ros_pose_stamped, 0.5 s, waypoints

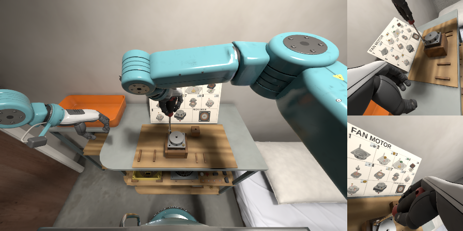R 460 12 264, 4 2 -100, 70 -71 1, 18, tips 14 29 124, 23 62 125, 5 61 124. L 398 287 202, -1 -1 -100, -76 64 0, 31, tips 15 -24 124, 24 -70 125, 6 -70 125. Base. Head 0 47. Camera 143 0 575, 68 0 -73, 0 -100 0
right_pose: {position: {x: 0.4603, y: 0.0124, z: 0.2645}, orientation: {x: -0.926, y: -0.378, z: -0.022, w: 0.004}}
right_gripper: {position: 0.0178}
right_thumb: {thumb_x: 0.0144, thumb_y: 0.0286, thumb_z: 0.1240}
right_index: {index_x: 0.0231, index_y: 0.0618, index_z: 0.1249}
right_middle: {middle_x: 0.0055, middle_y: 0.0611, middle_z: 0.1242}
left_pose: {position: {x: 0.3978, y: 0.2869, z: 0.2019}, orientation: {x: 0.421, y: -0.907, z: 0.001, w: 0.005}}
left_gripper: {position: 0.0310}
left_thumb: {thumb_x: 0.0153, thumb_y: -0.0236, thumb_z: 0.1241}
left_index: {index_x: 0.0241, index_y: -0.0696, index_z: 0.1253}
left_middle: {middle_x: 0.0060, middle_y: -0.0698, middle_z: 0.1252}
base: {forward: 0.0000, left: 0.0000, turn_left: 0.000}
head: {pan: 0.000, tilt: 0.823}

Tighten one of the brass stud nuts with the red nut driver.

right_pose: {position: {x: 0.4568, y: 0.0123, z: 0.2626}, orientation: {x: -0.993, y: 0.119, z: -0.022, w: -0.013}}
right_gripper: {position: 0.0029}
right_thumb: {thumb_x: 0.0156, thumb_y: 0.0422, thumb_z: 0.1207}
right_index: {index_x: 0.0220, index_y: 0.0539, index_z: 0.1225}
right_middle: {middle_x: 0.0061, middle_y: 0.0563, middle_z: 0.1216}
left_pose: {position: {x: 0.3981, y: 0.2867, z: 0.2018}, orientation: {x: 0.421, y: -0.907, z: 0.001, w: 0.005}}
left_gripper: {position: 0.0307}
left_thumb: {thumb_x: 0.0146, thumb_y: -0.0235, thumb_z: 0.1241}
left_middle: {middle_x: 0.0059, middle_y: -0.0698, middle_z: 0.1252}
base: {forward: -0.0001, left: 0.0000, turn_left: 0.000}
head: {pan: 0.002, tilt: 0.824}
